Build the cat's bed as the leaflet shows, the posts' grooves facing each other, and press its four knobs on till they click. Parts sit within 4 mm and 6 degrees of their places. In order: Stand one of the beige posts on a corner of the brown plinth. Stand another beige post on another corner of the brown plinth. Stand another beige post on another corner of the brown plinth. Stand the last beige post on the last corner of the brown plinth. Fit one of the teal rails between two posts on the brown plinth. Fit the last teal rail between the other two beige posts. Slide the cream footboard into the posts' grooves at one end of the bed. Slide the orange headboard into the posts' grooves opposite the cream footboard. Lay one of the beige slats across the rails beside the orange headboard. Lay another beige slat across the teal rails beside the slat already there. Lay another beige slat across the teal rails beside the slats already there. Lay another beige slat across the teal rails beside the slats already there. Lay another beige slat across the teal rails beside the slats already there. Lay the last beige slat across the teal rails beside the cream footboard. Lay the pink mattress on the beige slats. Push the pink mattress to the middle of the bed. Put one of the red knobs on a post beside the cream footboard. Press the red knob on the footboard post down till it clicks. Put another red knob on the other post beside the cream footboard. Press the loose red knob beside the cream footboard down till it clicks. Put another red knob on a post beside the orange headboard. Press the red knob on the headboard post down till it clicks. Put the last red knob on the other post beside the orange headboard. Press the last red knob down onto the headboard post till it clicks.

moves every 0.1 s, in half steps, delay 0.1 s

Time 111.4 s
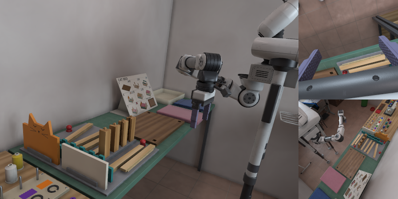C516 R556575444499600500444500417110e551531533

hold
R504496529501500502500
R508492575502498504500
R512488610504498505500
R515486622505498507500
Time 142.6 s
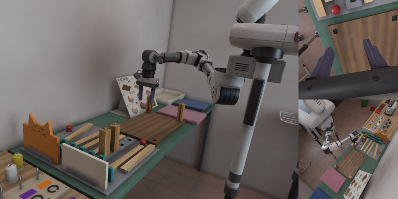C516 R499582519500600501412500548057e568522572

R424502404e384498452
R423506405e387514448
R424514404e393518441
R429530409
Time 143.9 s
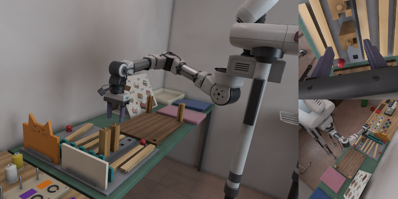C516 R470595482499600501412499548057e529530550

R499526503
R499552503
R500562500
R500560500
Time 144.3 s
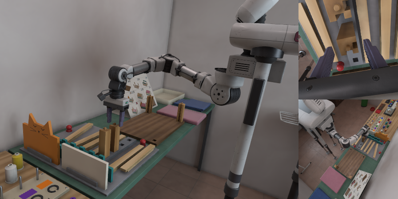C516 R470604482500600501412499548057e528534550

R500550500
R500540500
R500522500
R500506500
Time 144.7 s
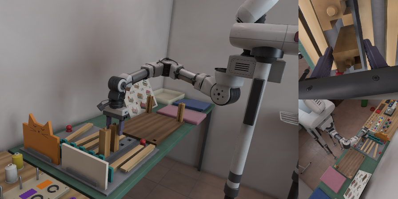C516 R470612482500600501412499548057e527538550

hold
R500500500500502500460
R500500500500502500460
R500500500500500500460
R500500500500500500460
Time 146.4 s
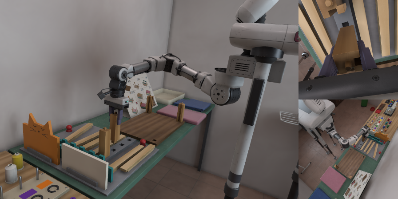C516 R470595488499600501419499559036e534528554

R493464616500572500500
R492482621499576498500
R492494621499576498500
R494500620502576499500
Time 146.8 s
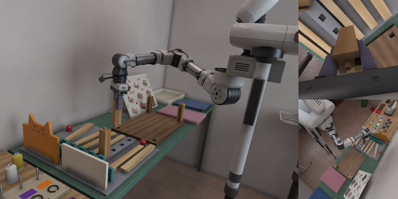C516 R468588513500600500462500593036e546524562

R494506620503578501500
R494512620503576501500
R493530616500574500500
R493546605500568500500
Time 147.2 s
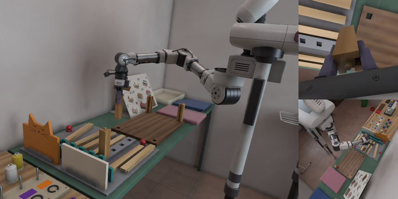C516 R467590539500600501519499598036e553524566

R496556573502546499500
R499554538503524501500
R499534513
R499512503500502500500
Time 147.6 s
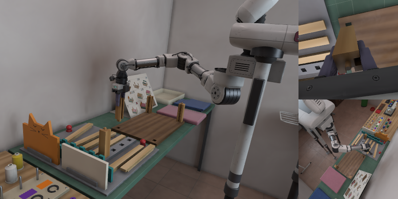C516 R466601553500600501548499588036e554529568

hold
hold
R502522499
R502542499
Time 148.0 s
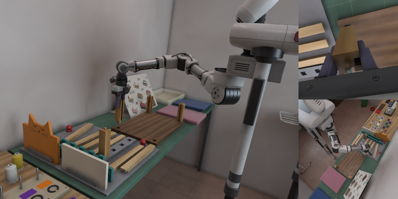C516 R466602553500600501548499588036e554530569

R500546500
R497536499
R499530498
R500526500
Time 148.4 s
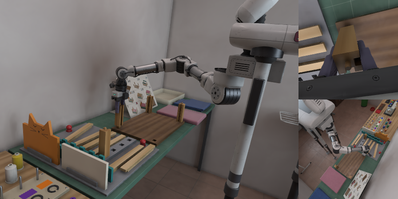C516 R466612553500600501548499588036e552535569

R500516500
hold
hold
R500502500498500501518
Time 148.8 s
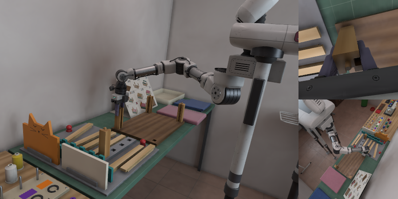C516 R466614553500600501548499588036e552535569

hold
hold
hold
hold
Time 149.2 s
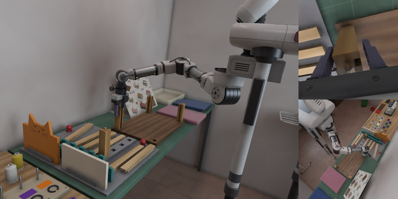C516 R466615553500600500548500588054e553536569

hold
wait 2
R500476500
R500448500
R500424500
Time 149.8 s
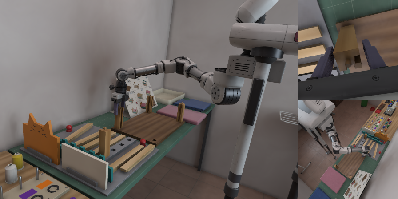C516 R466609553499600500548500588054e553533569

R499410494500500500503
R499406472
R496412445
R495432415e480482483
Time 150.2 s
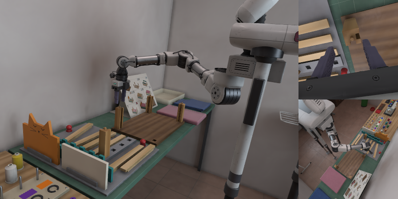C516 R466590547499600500548500588057e554523566

R494454394e469500483
R495474385e462496477
R495484380e452508475
R494490379e446516471
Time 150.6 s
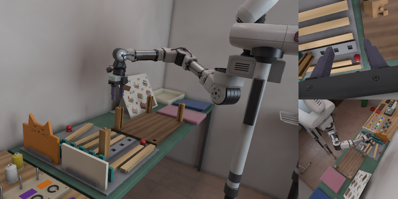C516 R464582522499600501548500588057e546523562

R492496379e445506463
R492498379e443494453
R494500379e443494448
R495506380500500500500
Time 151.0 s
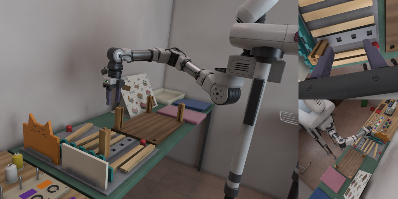C516 R463582495499600501548500588057e534523552

R496514382
R495528387
R495542400
R496552434
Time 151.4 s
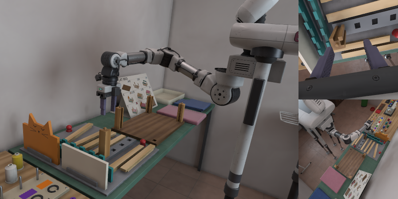C516 R462588471499600501548500588057e522525539

R499552466
R502532488
R500510496
hold
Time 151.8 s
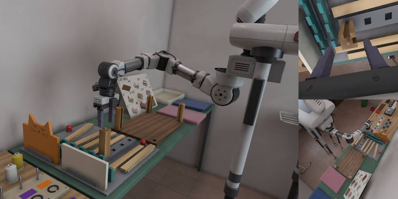C516 R462595467499600500548500588057e519528536

hold
R501526502
R501550502
R498562501
R498560501
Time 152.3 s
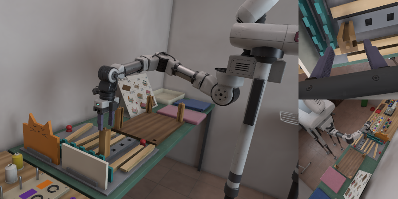C516 R462604467499600500548500588057e518532537

R500550500
R502538499
R500522500
R500508500
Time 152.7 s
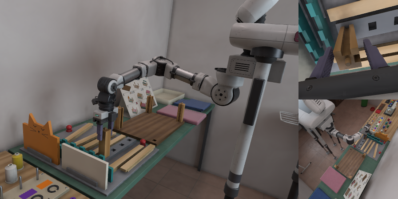C516 R462612467499600500548500588057e517536536

hold
R500498500500500500460
R500498500500500500460
R500500500500500500460
hold
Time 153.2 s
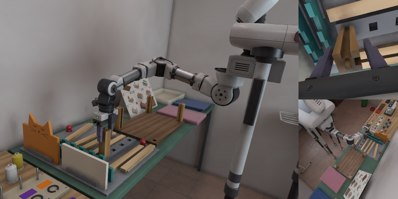C516 R462612467499600500548500588045e517536536

R500500500502500499460
R500500500500500500462
R500500500500500500500
hold
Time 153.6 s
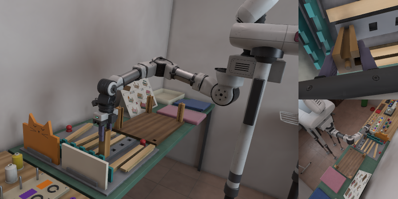C516 R462612467499600501548500588036e517536536

hold
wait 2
R500476500
R501450502
R508428509
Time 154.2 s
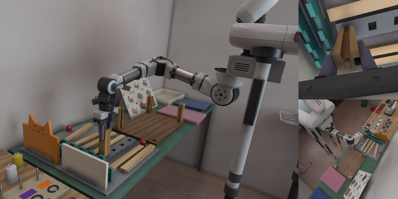C516 R462607467499600501548500588036e518534536

R519418520
R543422540
R566438563
R580458577e579474577
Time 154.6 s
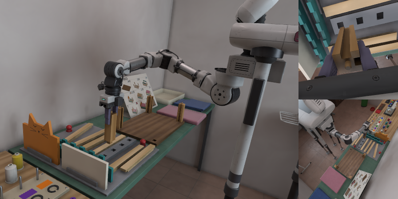C516 R471591475499600501548500588036e527524545

R587476583499500498500e586492581
R590490584e588524584
R590498584e595530581
R590502584e606516570
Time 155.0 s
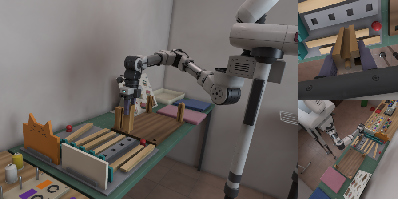C516 R490588493499600501548500588036e547526563

R592504583e615508560
R590508584e623512554
R588518584e625520545
R583534578
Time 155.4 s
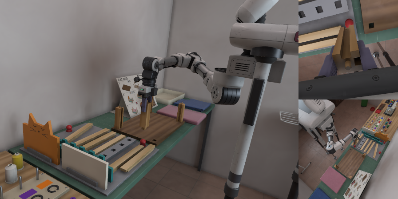C516 R511591514500600501548499588036e574529575

R575546568
R550554546
R527552523
R510532509
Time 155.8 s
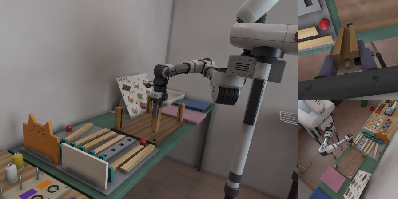C516 R521601522500600501548499588036e591535579

hold
hold
hold
R499518498
R499534498
